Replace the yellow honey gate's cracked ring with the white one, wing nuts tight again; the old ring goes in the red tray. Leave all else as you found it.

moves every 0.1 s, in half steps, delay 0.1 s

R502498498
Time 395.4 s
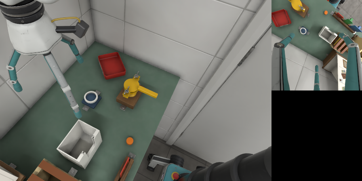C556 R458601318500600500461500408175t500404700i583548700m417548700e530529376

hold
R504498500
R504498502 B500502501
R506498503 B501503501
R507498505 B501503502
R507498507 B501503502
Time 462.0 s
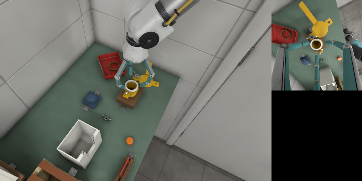C556 R507643355500600500515500401065t500461699i533519699m466520700e570503339

R621484520500482500500e551450474
R621504522500482500500e538464480
R603524518500484500500e517484490
R572536512500488500500
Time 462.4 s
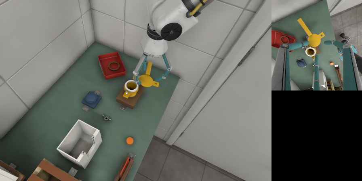C556 R523640358500600500523500403064t500461700i533519699m466520700e578495335

R541538505500492500500
R520530502
R508518497
hold
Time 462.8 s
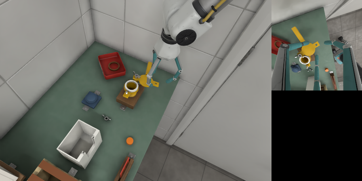C556 R532645360500600500528500404064t500461700i533519699m466520700e578495335

hold
hold
hold
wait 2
R502504498496498504500t500506500i495498500m505497500
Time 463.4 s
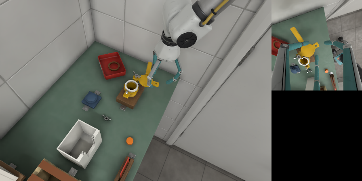C556 R532646360500600500529500404064t500461700i533519699m466520700e577495336

R504510500495498511500t500512500i490495500m510494500
R508516501492498517500t500512500i490494500m510494500
R508518501492498521500t500506500i496497500m505497500
R508520499491498523500
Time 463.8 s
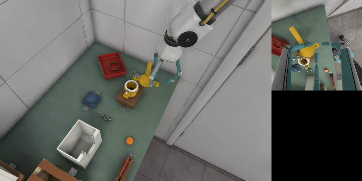C556 R532648360494600497530499404042t500474700i524514699m475514700e577496336

R508522499493498523500t500506499i494497499m506496499
R504522498494500517500t500501500i498499500m502499500
R500522498497500510500t500503499i496498499m504498499
Rt500497500i501501500m499501500
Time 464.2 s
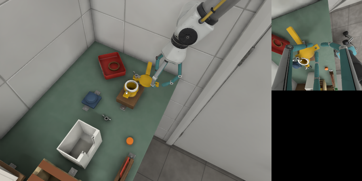C556 R533652360482598492530498405035t500477700i521512699m479512699e579498336

hold
Ri502501501
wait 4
R499498494
hold
hold
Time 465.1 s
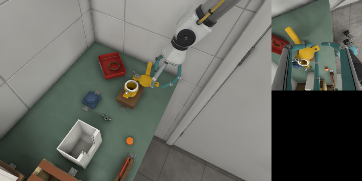C556 R532654360481598492530498405038t500475699i522513700m478513699e578500336

R497498494t500505500i495497500m504498500
Rt500510500i491495500m509495500
Rt500504499i495497499m505497499
Rt500501500i499499500m500500501
Ri497498500m499500500
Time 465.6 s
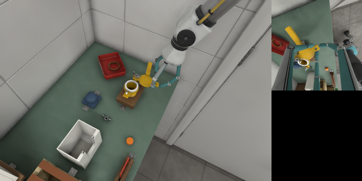C556 R532654360481598492531498405024t500481699i516509699m484510699e578500336

Rt500507499i492495498m507495498
Rt500513496i484491494m516490494
Rt500517494i481489492m521488492
R496494486500512496500i484491493m520488492
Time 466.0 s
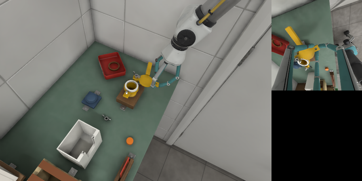C556 R532654360481598492531498405018t500483699i511506698m485509699e578500336

R491490471499532492500m519487492
R483486454496554486500e486488502
R469484443492574483500m518486492e498496500
R458482436490590481500e504510502
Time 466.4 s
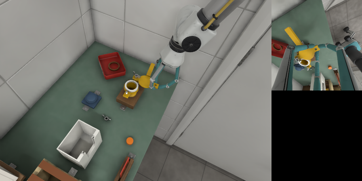C556 R531653357485599494513496401017t500484698i510506698m486510699e576497337

R444478436486604480500e500518504
R431476440483616476500e487528510
R416476451481622474500e476538515
R407474464479626472500e464546518
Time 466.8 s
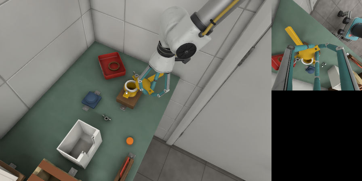C556 R523650347493599492457490410017t500484698i510507698m486510699e577499337

R407476481477620476500
R413478494478614482500t500513496m518485492
R424484503483600490500
R439490509489586495500
